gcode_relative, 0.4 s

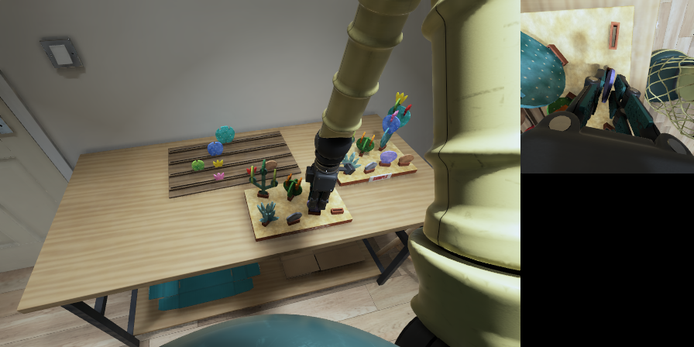R 530 -355 87, 0 1 -100, -90 44 0, 18. Base. Camera 127 -28 701, 66 -23 -71, -33 -94 0

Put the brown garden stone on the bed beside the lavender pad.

G91 G1 X26.1 Y5.6 Z68.7 A0.1 B0.1 C3.1 S18.0
